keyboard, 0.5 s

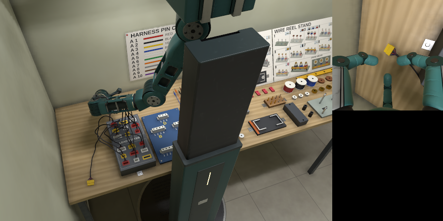R -284 1091 982, -3 92 40, 5 40 -91, 43, tips 0 -30 137, 26 15 137, -26 15 137. Base. Camera 1924, 1 75 67, 100 -2 0

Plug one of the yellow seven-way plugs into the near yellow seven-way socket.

> d11 f38 w30 q1
